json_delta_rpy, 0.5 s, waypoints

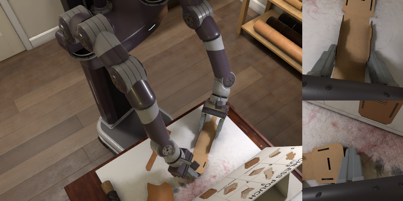R 595 -211 786, 44 22 -87, 32 -94 -8, 0. L 528 -24 787, 22 -67 -70, -95 -31 0, 61. Base. Camera 832 -577 1880, -44 38 -81, 73 68 -8

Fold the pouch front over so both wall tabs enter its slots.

{"right": {"position": {"x": -3.1, "y": 10.7, "z": 22.6}, "rotation": {"roll": 13.8, "pitch": 4.5, "yaw": 0.3}}, "left": {"position": {"x": 0.1, "y": 0.0, "z": -0.2}, "grip": 0.62}}
